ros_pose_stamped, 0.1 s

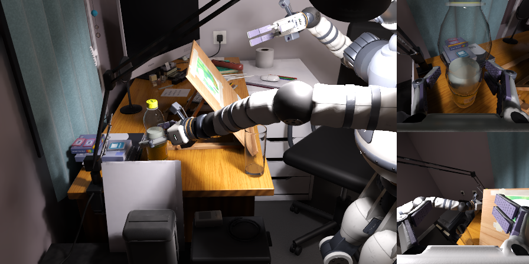R 310 -249 382, 74 67 -7, 61 -71 -36, 120. L 654 -120 113, 82 -43 -37, -46 -89 0, 92. Camera 465 815 608, 5 -89 -46, -100 -3 -5
right_pose: {position: {x: 0.3103, y: -0.2494, z: 0.3824}, orientation: {x: -0.719, y: -0.136, z: -0.580, w: 0.358}}
right_gripper: {position: 0.1200}
left_pose: {position: {x: 0.6543, y: -0.1199, z: 0.1133}, orientation: {x: 0.804, y: -0.197, z: 0.545, w: 0.134}}
left_gripper: {position: 0.0920}

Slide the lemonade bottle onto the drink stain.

right_pose: {position: {x: 0.3104, y: -0.2494, z: 0.3823}, orientation: {x: -0.719, y: -0.136, z: -0.580, w: 0.358}}
left_pose: {position: {x: 0.6602, y: -0.1232, z: 0.1104}, orientation: {x: 0.803, y: -0.197, z: 0.546, w: 0.134}}
